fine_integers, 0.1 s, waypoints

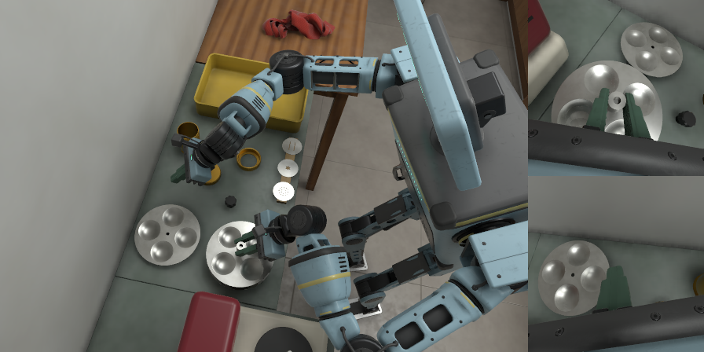R 700 -164 122, 64 -2 -77, -2 -100 2, 0. L 558 51 107, 71 -6 -70, -8 -100 1, 21. Base. Camera 627 397 1107, -14 -47 -87, -98 18 6
70031,-16373,12164,29348,-147,10645,0,55757,5075,10702,28666,-1059,11934,2081,0,0,0

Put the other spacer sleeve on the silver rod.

69995,-16325,12171,29345,-146,10645,0,56003,5574,10408,28760,-1014,11848,1007,-10,17,3
